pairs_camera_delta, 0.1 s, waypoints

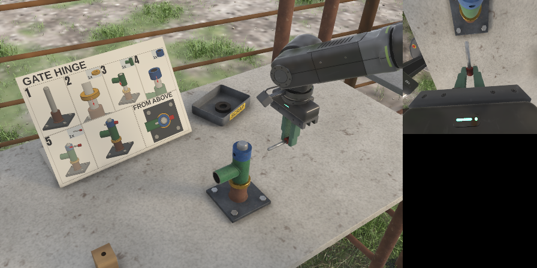R 215 10 936, 2 77 63, -52 -53 67, 15. Camera 742, 0 -78 -62

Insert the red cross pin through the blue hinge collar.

position x=-36 y=-8 z=-14 rotation rx=-0.4 ry=-1.1 rz=+0.6 grip=-15
